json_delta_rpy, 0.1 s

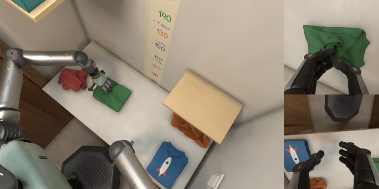R 397 -128 153, 0 0 -100, -18 98 0, 39, tips 0 -29 145, 23 28 147, 0 28 147, -23 28 146. L 555 271 88, 8 -29 -95, -26 92 -30, 0, tips 0 6 143, 23 -3 144, 0 -11 147, -23 -3 144. Base. Camera 415 -215 1176, 24 26 -94, 74 -67 1

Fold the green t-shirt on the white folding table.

{"left": {"position": {"x": -2.6, "y": 9.1, "z": -8.6}}}
